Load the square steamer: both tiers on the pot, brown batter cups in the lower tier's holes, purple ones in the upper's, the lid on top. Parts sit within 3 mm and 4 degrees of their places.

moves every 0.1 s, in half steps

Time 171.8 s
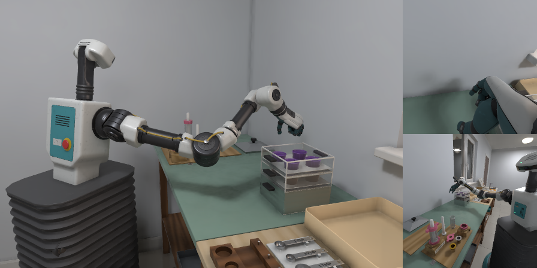C515 R592580551505584553598507480041t515508625i515586626m506544574r490540566l478539559e502580498

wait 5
R497496497
hold
R497496497
hold
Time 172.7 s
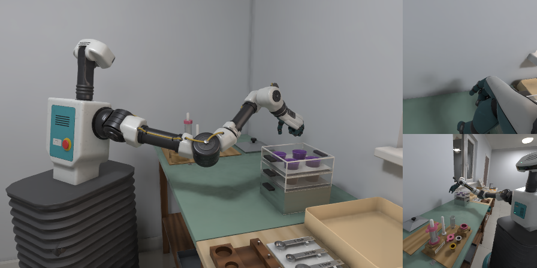C515 R592580551506584554598507480041t515508625i515586626m506544574r490540566l478539559e502580497

hold
hold
B501499504
B502496514
R497498500 B504491529
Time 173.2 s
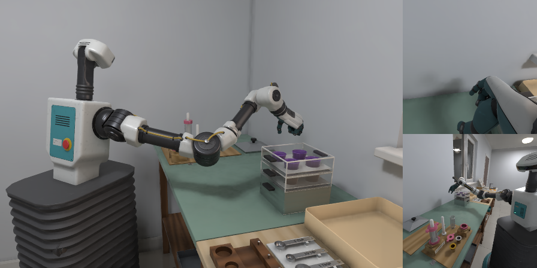C515 R592580555505584554598506481041t515508625i515586626m506544574r490540566l478539559e504580500

B507487544
B509483556
B510481564
B511480570
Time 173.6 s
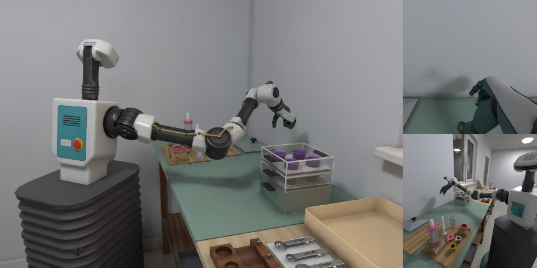C515 R593580590496584554600507498041t515508625i515586626m506544574r490540566l478539559e515580521

B511480569
B511480567
B510482560
B508485551
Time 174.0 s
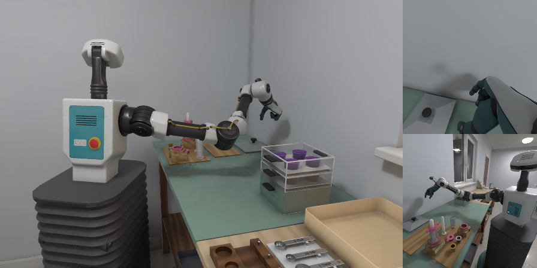C515 R587580632485584552598507518041t515508625i515586626m506544574r490540566l478539559e524580549

R496494496501500499500 B505490537
R494492494 B503494522
hold
hold
